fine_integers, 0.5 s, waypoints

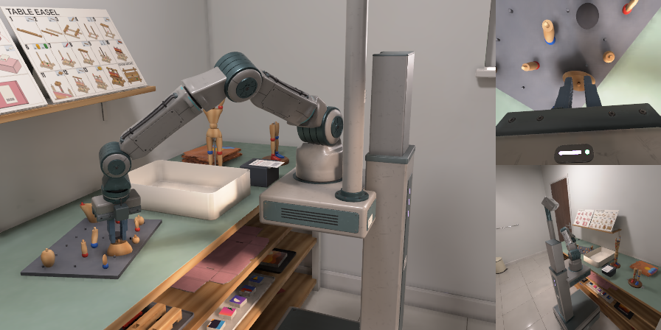R 450 485 59, 20 -13 -97, -53 -85 0, 18. Base. Camera -362 1367 564, 42 -86 -27, -90 -43 -3
44953,48504,5865,29316,-8446,3589,1769,0,0,0

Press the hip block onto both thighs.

44902,48535,6068,29316,-8446,3586,0,-4,2,4
